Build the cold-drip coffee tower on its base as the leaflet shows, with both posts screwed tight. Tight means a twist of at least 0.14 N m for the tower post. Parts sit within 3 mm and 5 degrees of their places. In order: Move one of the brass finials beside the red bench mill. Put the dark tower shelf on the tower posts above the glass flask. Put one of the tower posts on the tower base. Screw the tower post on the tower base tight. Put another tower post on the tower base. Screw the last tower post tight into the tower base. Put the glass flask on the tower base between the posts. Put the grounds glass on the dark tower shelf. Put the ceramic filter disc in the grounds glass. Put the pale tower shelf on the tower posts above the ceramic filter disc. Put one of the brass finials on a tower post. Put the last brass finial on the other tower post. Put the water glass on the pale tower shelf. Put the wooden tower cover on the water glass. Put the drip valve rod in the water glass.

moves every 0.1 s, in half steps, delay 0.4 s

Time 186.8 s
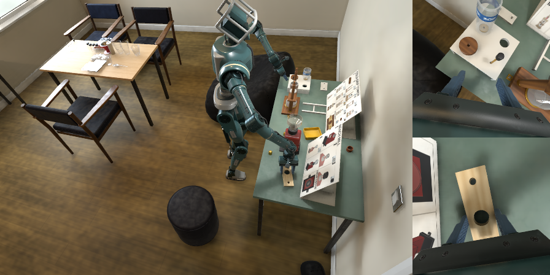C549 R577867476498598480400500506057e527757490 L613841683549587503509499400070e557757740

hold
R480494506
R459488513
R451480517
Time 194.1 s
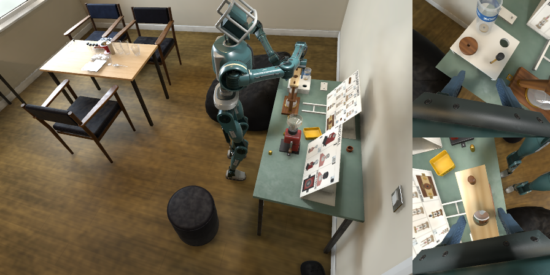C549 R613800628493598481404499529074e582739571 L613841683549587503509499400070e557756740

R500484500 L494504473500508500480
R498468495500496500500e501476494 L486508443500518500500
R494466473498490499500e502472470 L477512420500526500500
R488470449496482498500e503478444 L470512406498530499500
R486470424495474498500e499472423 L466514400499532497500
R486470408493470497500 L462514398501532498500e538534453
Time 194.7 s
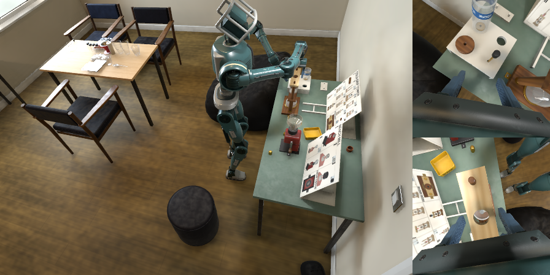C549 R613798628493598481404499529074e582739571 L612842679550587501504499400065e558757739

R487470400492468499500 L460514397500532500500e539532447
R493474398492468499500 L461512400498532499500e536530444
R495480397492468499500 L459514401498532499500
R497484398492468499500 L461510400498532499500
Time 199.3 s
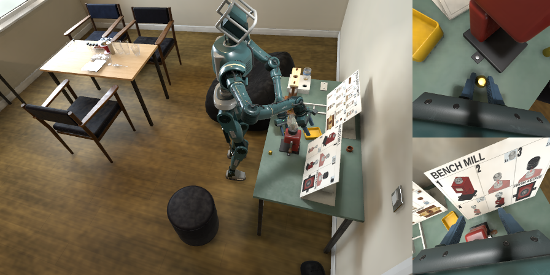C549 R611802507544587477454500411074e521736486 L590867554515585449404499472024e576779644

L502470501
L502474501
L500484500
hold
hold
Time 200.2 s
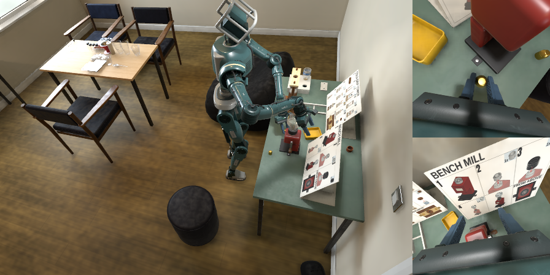C549 R611802507544587477454500411074e521736486 L590861554514585449404500472024e579775647

L486442566500482500500
L485434572500482500500
L485432572500482500500
L489428569500480500500
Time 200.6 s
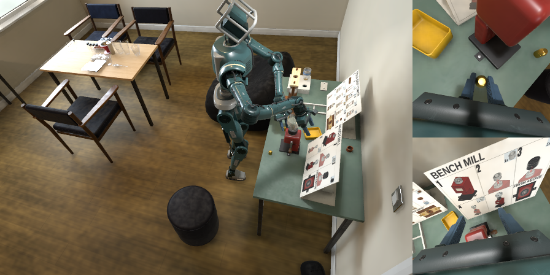C549 R611802507544587477454500411074e521736486 L589857560517585449405500468024e582774652

L492426568500480500500
L494424567500482500500
L496426568502482501500
L500424568501480503500
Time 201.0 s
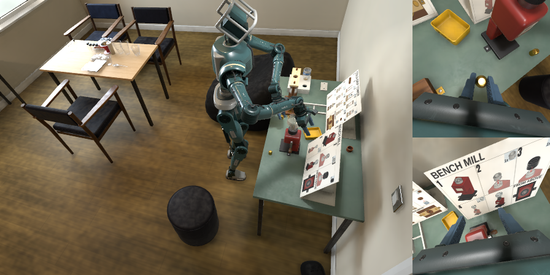C549 R611802507544587477454500411074e521736486 L585842576524584452411500455024e588769669

L506422566499480502500
L510424566502480501500
L516424568502480501500
L521428566500482500500
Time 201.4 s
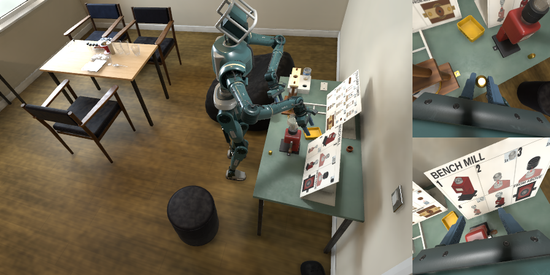C549 R611802507544587477454500411074e521736486 L585823593532584457420499441024e592759686

L526432564500482500500
L532436562502482501500
L536442562502482501500
L541450560502484501500
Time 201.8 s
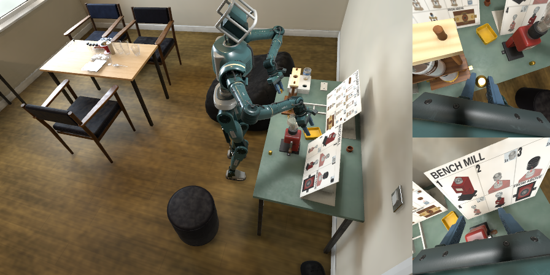C549 R611802507544587477454500411074e521736486 L587808606537584461428499431024e591751696

L545456557500484500500
L550464555500484500500
L555472553500484500500
L561482551500486500500
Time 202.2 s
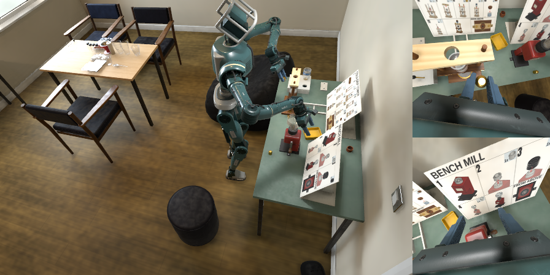C549 R611802507544587477454500411074e521736486 L595793622542585467439500421024e586739714

L565490551500486500500
L564500548500484500500
L557508543501486498500
L543516530501490498500
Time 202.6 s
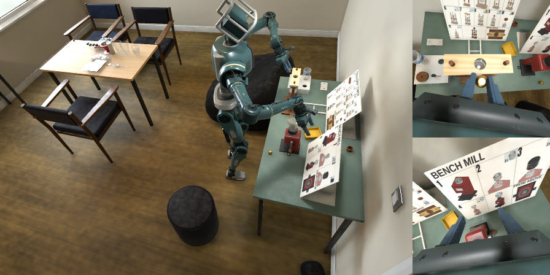C549 R611802507544587477454500411074e521736486 L607787634545585472449499414024e579736724

L527518518500492500500
L512512508
hold
hold
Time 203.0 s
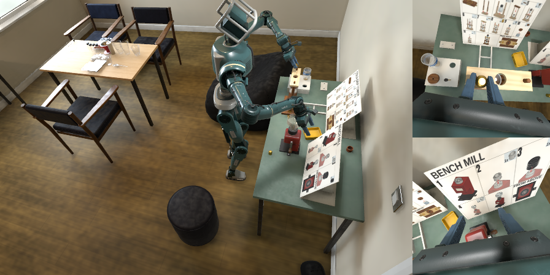C549 R611802507544587477454500411074e521736486 L619788642548585477457499410024e575736728

hold
hold
hold
hold
L500504500
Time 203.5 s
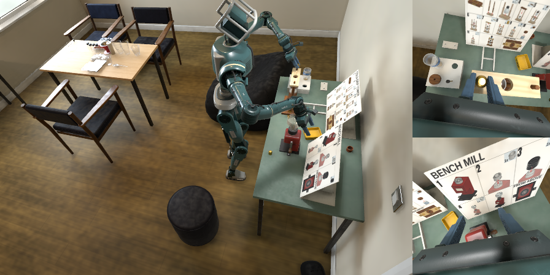C549 R611802507544587477454500411074e521736486 L621790644548585478459499409024e575738728

L500510500
L500516500
L500518500
L500518500
L500516500
hold
L500502500
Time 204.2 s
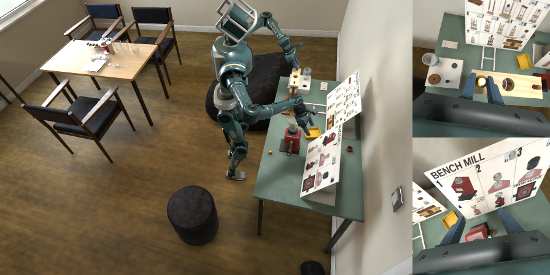C549 R611802507544587477454500411074e521736486 L621792644548585478459499409024e575739728

hold
hold
L500502500500500500516
hold
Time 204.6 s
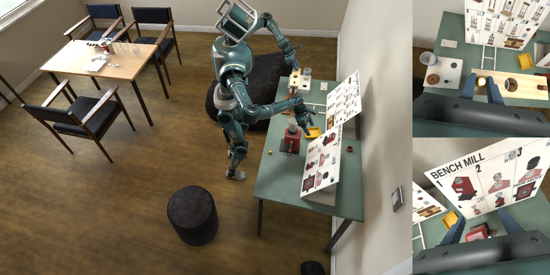C549 R611802507544587477454500411074e521736486 L621795644549585478459499409024e575740728

hold
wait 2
L500500500
hold
hold
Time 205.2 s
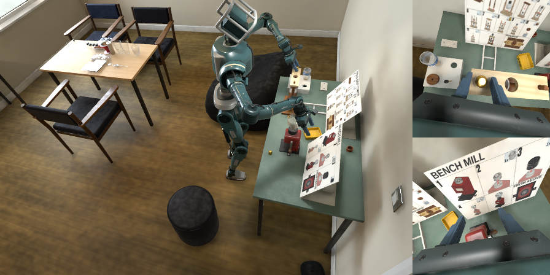C549 R611802507544587477454500411074e521736486 L621795644548585478459499409040e575740728

R486508487500500500476 L495478502
R471518472 L490458507500498500500
R455526458 L489450519500492500500
R444532453 L494452534502486501505
R442532463499498502500 L498464543501484503500
R444532477 L504480550499484502500
R448534490 L512500556499482502500
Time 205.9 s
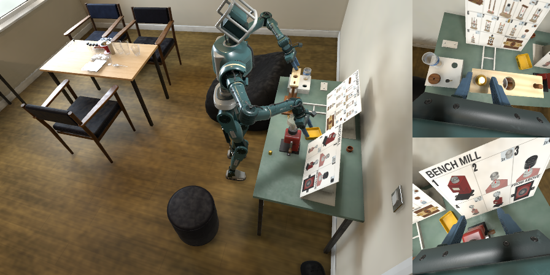C549 R607804503544587477454500411060e514738485 L620789645549585478460499408040e573737730

R446538502502500501500 L517518560501480503500
R443548516 L524540565501478503500
R440556528 L528554569501474503500
R440560537500498500500 L529562572501472503500
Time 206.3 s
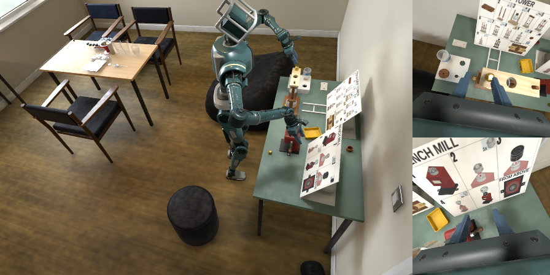C549 R596811496544587477455499411050e504739484 L620783653550585484470499405045e569735734

R442564542 L529560568501474503500
R444568543501498503500 L523546556500478500500
R446570544 L514530541500484500500
R448572543 L507514523
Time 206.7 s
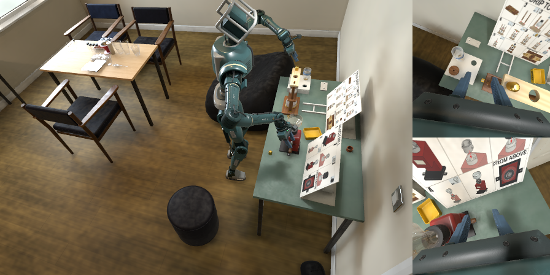C549 R581823500544587478456500410050e495740485 L625792670550586494490499400045e562739739

R449574541500498500500
R453574536e545530502
R458570532e538540504
R465558524501500503500
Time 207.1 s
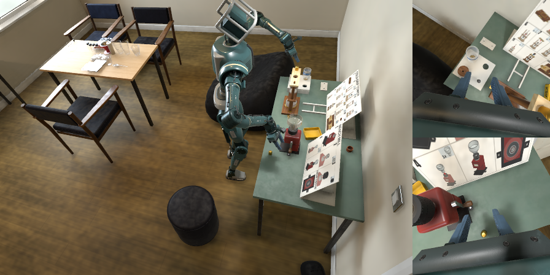C549 R570836508543588479457500410050e498741485 L630801680550587501504499400045e560741741

R479540513
R489522506
hold
hold
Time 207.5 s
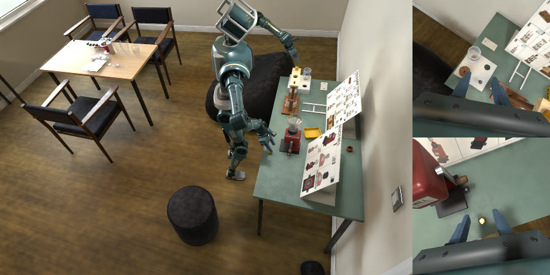C549 R559852516543588480458500409050e508748485 L630801681550587502505499400045e560741741

hold
hold
hold
hold
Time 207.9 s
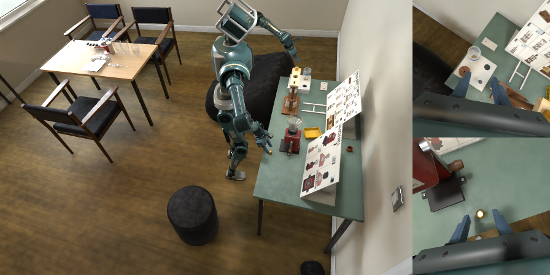C549 R556858518542589480458500409050e511751486 L630801681550587502505499400045e560741741

R504516500
R509532500
R511536500
R511534500
R509530500
R504522500
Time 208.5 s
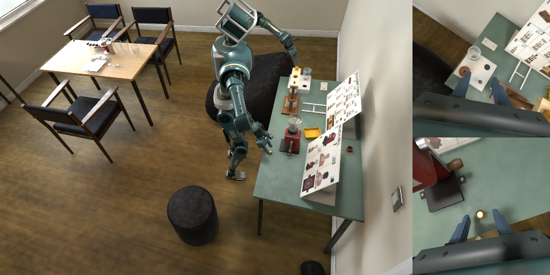C549 R556860518542589480458500409050e512752486 L630801681550587501505499400045e560741741

R501512498
hold
hold
R500498500501500498460
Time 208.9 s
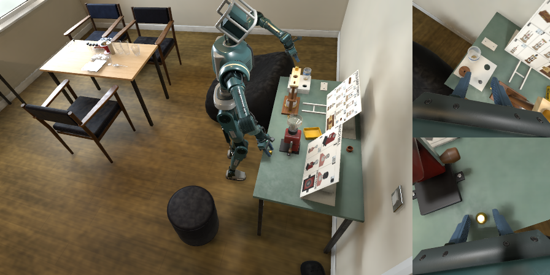C549 R558867518542589480458500409050e517757488 L630801681550587501505499400045e560741741

R500500500501500498460
R499500502500500500460
R502500501500500500461
hold
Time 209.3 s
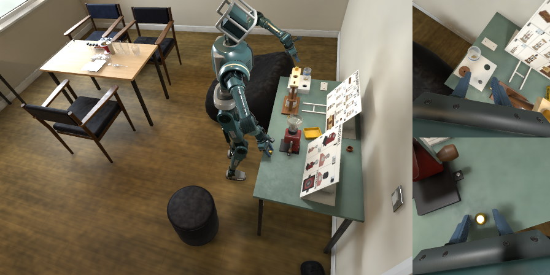C549 R558868518542588480458500409048e517758488 L630801681550587501505499400045e560741741

R500500500
hold
hold
R500486500
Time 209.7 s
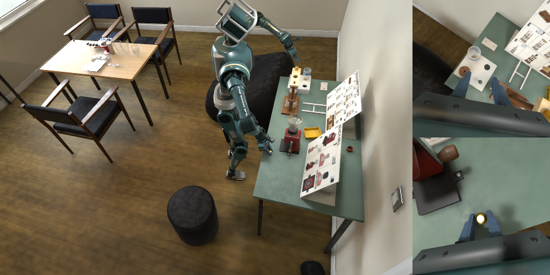C549 R558868518542588480458500409025e518758488 L630801681550587501505499400045e560741741

R500474500
R500470500
R500474500
hold
R500496500
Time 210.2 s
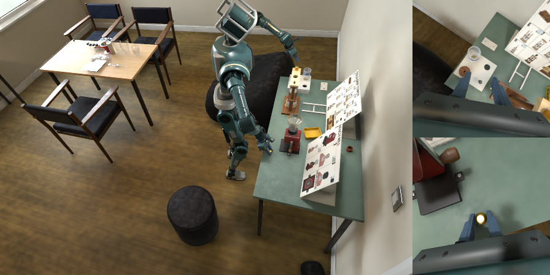C549 R558866518542588481458500409024e517758488 L630801681550587502505499400045e560742741

hold
hold
R510488517500496500500
R522474540500492500500
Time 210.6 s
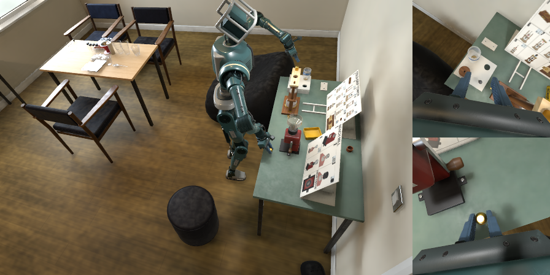C549 R558862518543588481458500409024e514754487 L630801681550587502505499400045e560741741

R532464560500490500500
R537458573500486500500
R544452579500484500500e547502508
R546446575500484500500
R545438570500486500500
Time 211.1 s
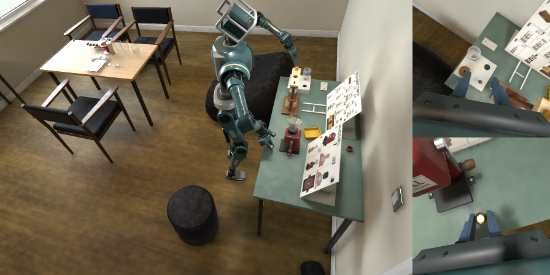C549 R563857526544588483462500407024e517755487 L630801681550587502505499400045e560741741

R542434567500486500500
R542428563500484500500
R541426560500484500500
R539424559500484500500
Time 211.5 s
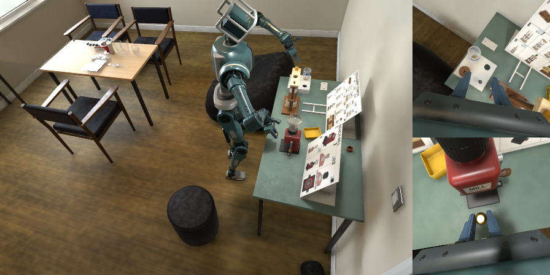C549 R571847541545588487472500404024e524755489 L630801681550587502505499400045e560742741

R540424557500484500500
R538424556500484500500
R537424560501484498500
R538426563501486498500e561464531
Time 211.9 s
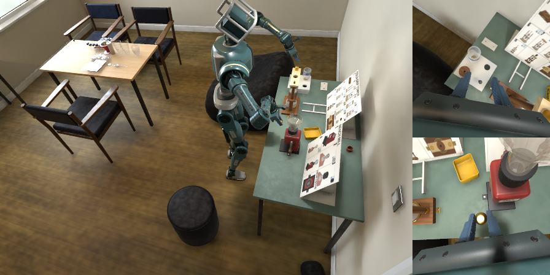C549 R580831555546588493484500401024e534753491 L630801681550587502505499400045e560742741

R539428565500486500500
R540432568500484500500
R538436572500484500500
R539440574500484500500
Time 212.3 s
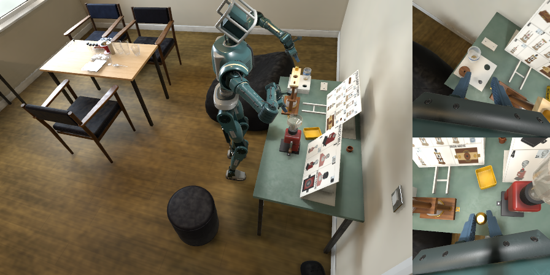C549 R588814568547588499496501400024e545748496 L630801681550587502505499400045e560742741

R538448576501484498500
R538458578503484499500
R536466577502486501500
R535474575500486500500
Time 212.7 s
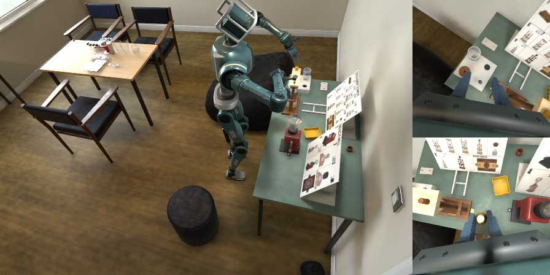C549 R597799584547588504508500400024e559740506 L630801681550587502505499400045e560741741

R531486568501488498500
R523498552501490498500
R513508530
R506508511
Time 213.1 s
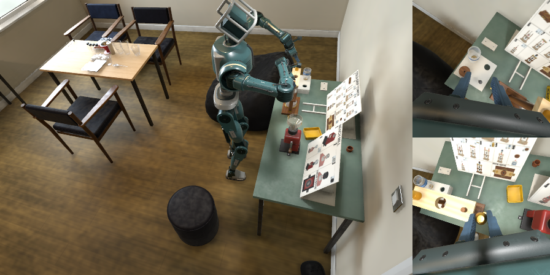C549 R606790603545588510521501402024e572735522 L630801681550587502505499400045e560741741

hold
R500500500
hold
hold
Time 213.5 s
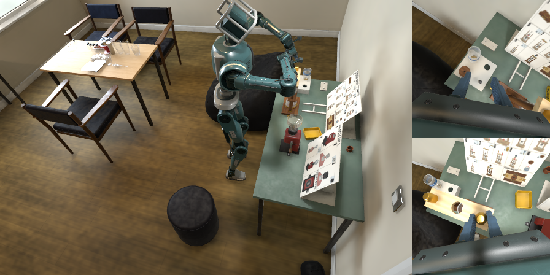C549 R609790611545588513525501403024e575735529 L630801681550587502505499400045e560741741

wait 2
R500506500
R498512499
R498516499
R501516498
R500518500
R500516500
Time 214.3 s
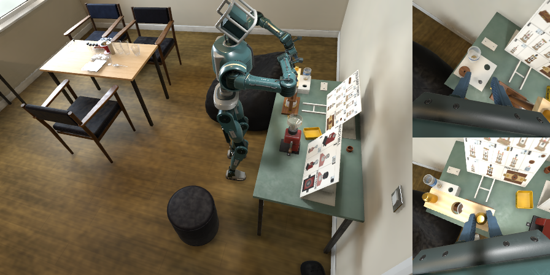C549 R609792611546588513525501403024e576736529 L630801681550587501505499400045e560741741

R500510500
hold
hold
R500504500500498500516
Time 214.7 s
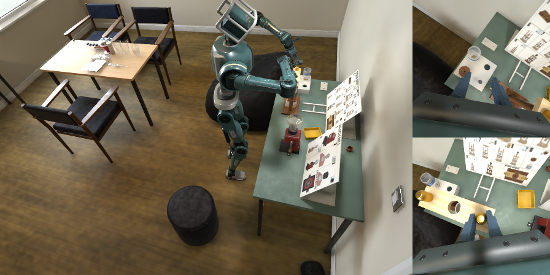C549 R609795611546588513525501403024e576738529 L630801681550587502505499400045e560741741

hold
R500500500500500500500
hold
hold
hold
